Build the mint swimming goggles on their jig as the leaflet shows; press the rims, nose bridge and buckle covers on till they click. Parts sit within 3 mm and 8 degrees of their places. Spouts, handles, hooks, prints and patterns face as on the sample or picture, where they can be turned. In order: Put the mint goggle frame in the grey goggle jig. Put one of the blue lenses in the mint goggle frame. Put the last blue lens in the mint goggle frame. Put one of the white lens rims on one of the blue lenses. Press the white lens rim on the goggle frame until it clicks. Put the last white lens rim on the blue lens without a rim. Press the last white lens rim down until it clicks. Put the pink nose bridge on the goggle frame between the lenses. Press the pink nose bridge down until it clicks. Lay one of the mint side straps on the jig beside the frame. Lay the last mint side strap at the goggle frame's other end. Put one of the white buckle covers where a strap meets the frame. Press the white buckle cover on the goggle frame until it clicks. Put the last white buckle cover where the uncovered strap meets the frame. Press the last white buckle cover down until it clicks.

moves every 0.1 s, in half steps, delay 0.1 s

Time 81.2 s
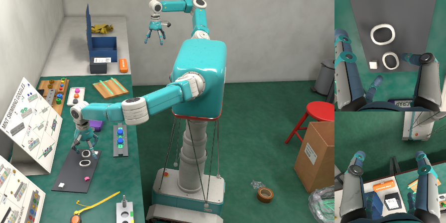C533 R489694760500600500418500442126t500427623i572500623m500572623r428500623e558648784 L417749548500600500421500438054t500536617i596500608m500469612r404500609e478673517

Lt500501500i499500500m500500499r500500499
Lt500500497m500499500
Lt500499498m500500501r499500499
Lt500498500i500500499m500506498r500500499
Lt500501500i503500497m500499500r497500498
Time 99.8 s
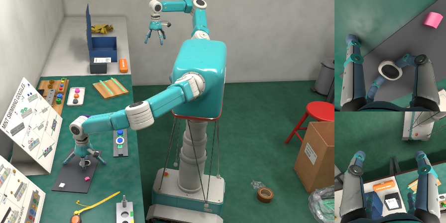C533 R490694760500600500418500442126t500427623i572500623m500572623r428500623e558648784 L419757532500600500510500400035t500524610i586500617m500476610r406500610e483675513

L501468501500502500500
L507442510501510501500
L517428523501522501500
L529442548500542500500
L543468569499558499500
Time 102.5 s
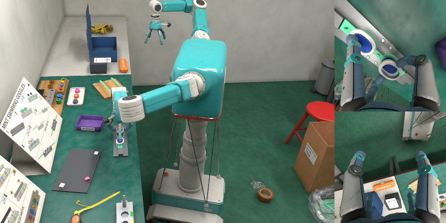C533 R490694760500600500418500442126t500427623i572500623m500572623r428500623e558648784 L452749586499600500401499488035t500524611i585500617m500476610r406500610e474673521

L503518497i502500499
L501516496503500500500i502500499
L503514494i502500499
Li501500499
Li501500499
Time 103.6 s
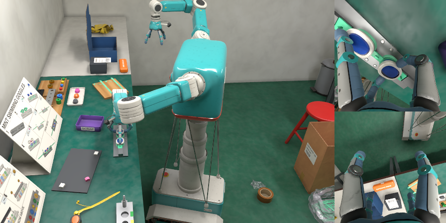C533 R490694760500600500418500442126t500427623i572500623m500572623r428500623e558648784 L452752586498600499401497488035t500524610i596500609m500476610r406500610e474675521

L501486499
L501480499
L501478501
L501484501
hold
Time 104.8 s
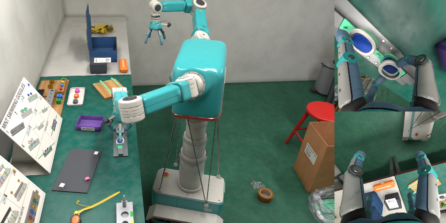C533 R490694760500600500418500442126t500427623i572500623m500572623r428500623e558648784 L452750586497600500401497486035t500525611i595500609m500476610r406500610e475673520

L500510500
L500506500
Li501500499
Li501500499m500503499
L503502500i501500499
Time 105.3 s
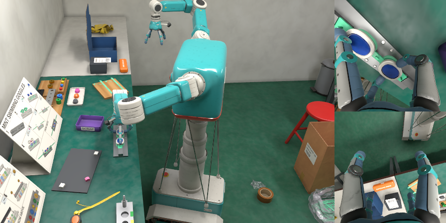C533 R490694760500600500418500442126t500427623i572500623m500572623r428500623e558648784 L452752586497600499401497486035t500525611i598500607m500476610r406500610e474675521

Li501500499
Li501500499
hold
Lt500498499i501500499m500502499r499500499
Lt500499500m500501500
Lt500501500i500500501m500499500r499500500
Lt500502500m500498500
Lt500504500i499500501m500496500
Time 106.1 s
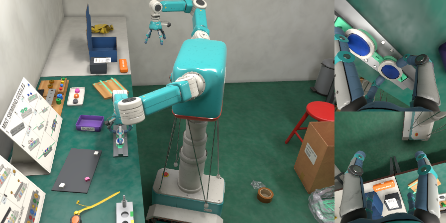C533 R490694760500600500418500442126t500427623i572500623m500572623r428500623e558648784 L452753586497600500401497486037t500526610i599500605m500475610r406500611e474675521

Lr500500501
Lm500498500r502500502
Li497500503r501500501
L500496500500498500500i499500501r501500500
L500490500500494500500i498500502r499500499
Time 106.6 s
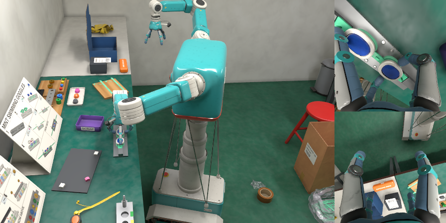C533 R490694760500600500418500442126t500427623i572500623m500572623r428500623e558648784 L452753586497600500401497486043t500529610i599500605m500472610r407500612e474675521

L500486500500488500500r498500498
L500482500501470499500i499500501
L500480500501452499500i499500501m500499501r496500497
L499480499501442499500i499500501e500490500
L500482500501438499500e501488501
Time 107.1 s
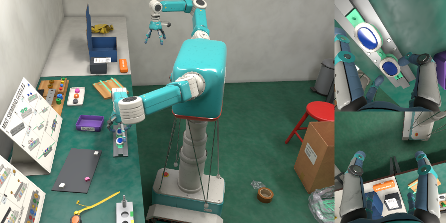C533 R490694760500600500418500442126t500427623i572500623m500572623r428500623e558648784 L452749586498600499408498460044t500529610i598500607m500472610r408500612e475674520

L500482500501440499500t500501501i499500501r497500497
L500482500501444499500r497500497
L499484499501460499500m500499500
L501488499501474499500r498500498
hold
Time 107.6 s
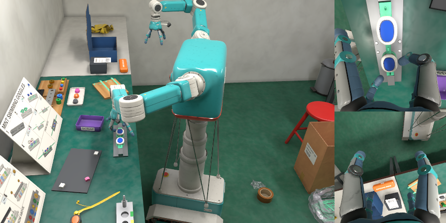C533 R490694760500600500418500442126t500427623i572500623m500572623r428500623e558648784 L452746586500600500435500424045t500530611i597500608m500471611r407500611e475672520

hold
L500498500r498500498
hold
Lt500497502i497500503m500508503r499500499
Lt500483502i488500509r508500506
Lt500484502i486500510m500508503r506500505
Lt500488502i482500512m500509503r516500510
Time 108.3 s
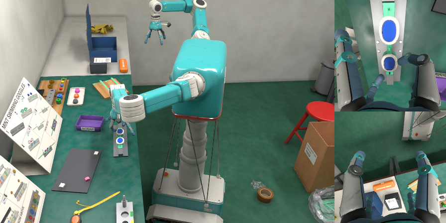C533 R490694760500600500418500442126t500427623i572500623m500572623r428500623e558648784 L452745586500600500439500421037t500526613i594500611m500475613r410500614e475672520

Lt500496502i479500511m500509502r521500511
Lt500500502i478500509m500507502r521500510
Lt500501502i478500508m500502503r522500508
Lt500501502i477500505m500498504r519500506
Lt500501502i477500503m500496504r515500503
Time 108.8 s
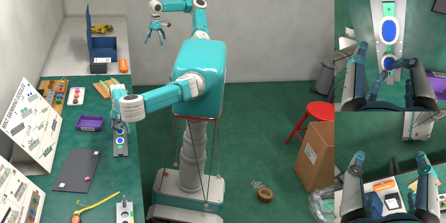C533 R490694760500600500418500442126t500427623i572500623m500572623r428500623e558648784 L452745586500600500438500421017t500515616i564500627m500484617r435500628e475672520

Lt500502502i478500502m500496504r511500502
Lt500504503i482500500m500497503r507500501
Lt500506505i486500498m500498502r508500500
Lr506500500
Li493500497r505500499
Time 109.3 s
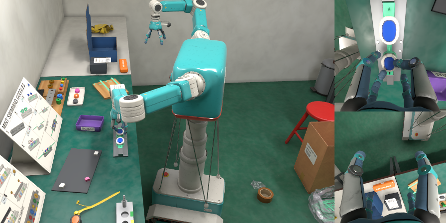C533 R490694760500600500418500442126t500427623i572500623m500572623r428500623e558648784 L452745586500600500438500421026t500519621i535500629m500479623r453500631e475672520

L503502500500498500500i493500497r506500499
L503506500i493500497r506500499
L503508500i493500496r507500498
L503506500r507500498
L503508500r507500498
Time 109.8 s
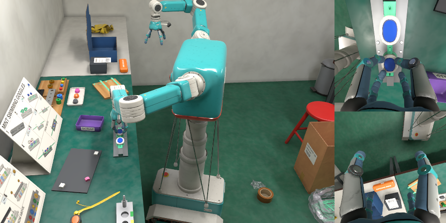C533 R490694760500600500418500442126t500427623i572500623m500572623r428500623e558648784 L452746586500600500439500421029t500521623i524500625m500478623r463500630e475673520

L500510500r507500497
L500514500m500499501r507500497
L501518499i497500500m500498502r507500497
L500524497t500500499i496500500m500498503r507500496
L500528497i495500500r508500496
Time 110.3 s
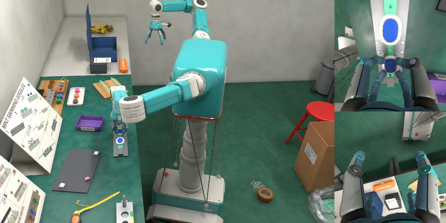C533 R490694760500600500418500442126t500427623i572500623m500572623r428500623e558648784 L452747586500600501439500421029t500522623i523500623m500479622r473500626e475673520

Lt500499499i493500499r509500496
Li492500499r511500495
L500518497
L500508497
L500500497t500500501i497500499m500498502r507500498
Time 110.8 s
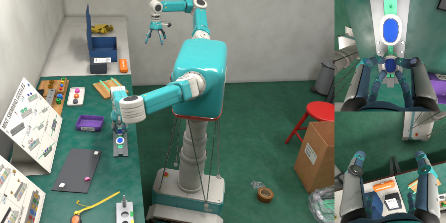C533 R490695760500600500418500442126t500427623i572500623m500572623r428500623e558648784 L452747586500600501439501421028t500522622i523500624m500480622r475500624e475673520

L500492497i496500498m500496502r509500498
L501492499i495500496m500495502r510500498
L500492500499500501500i497500498m500497500r503500499
Li501500500m500500499r497500501
Li503500502m500502499r495500501
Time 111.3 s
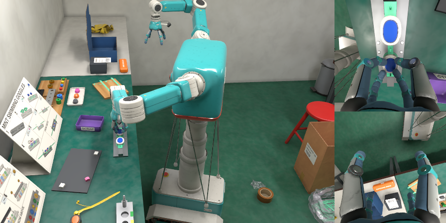C533 R490694760500600500418500442126t500427623i572500623m500572623r428500623e558648784 L452746586500600500439500421032t500522623i518500621m500476625r484500622e475673520

Lm500502499
hold
L503498500
hold
L501496499t500510499i530500504m500501493r470500505
L498490490500504500500t500511494i575500485m500501488r425500486
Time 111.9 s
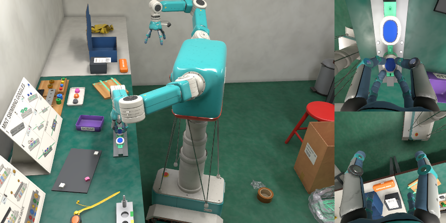C533 R490694760500600500418500442126t500427623i572500623m500572623r428500623e558648784 L452746586500600500439500421030t500522623i522500623m500478623r479500623e475673520

L495484479500512500500t500507489r429500484
L487480455500524500500t500502489
L477482433500536500500t500496493
L472488415500548500500
L469494406500556500500t500496499
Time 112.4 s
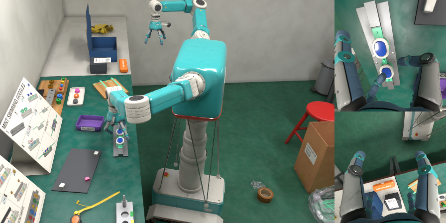C533 R490694760500600500418500442126t500427623i572500623m500572623r428500623e558648784 L449743577500600500427500432036t500529612i594500610m500479611r406500610e481669515

L471498405499562499500t500494500
L472498409499564499500t500503501i500500501m500504498
L472498412500564500500t500495497i497500502m500511494r502500502
L474498413500564500500t500498499i500500501m500502499r500500499
L474498413500564500500t500492497i498500502m500504498r502500501
